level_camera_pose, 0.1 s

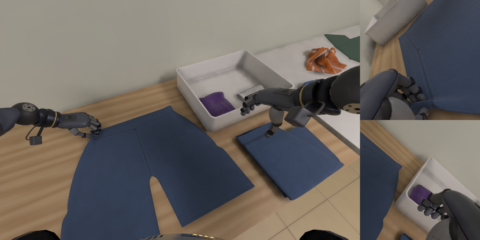R 215 359 268, 0 100 0, -48 0 88, 72, tips 15 3 124, 21 90 126, 4 90 125, -12 91 122, -27 91 109. L -378 577 359, 7 100 4, -91 8 -41, 12, tips 17 -40 120, 21 -64 123, 4 -70 124, -12 -71 122, -28 -72 109. Base. Head 0 53. Camera 1392, 0 80 61, 100 0 0
R554590317500600500452500588072t500500500i500500500m500500500r500500500l500500500 L406644340507600504409508459012t500500500i500500500m500500500r500500500l500500500 B500500500 E500500

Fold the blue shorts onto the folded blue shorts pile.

Rt500499500l500502500 L406645340508600504409509459003t500497500i500504499m500504499r500506500l500506500 E500501
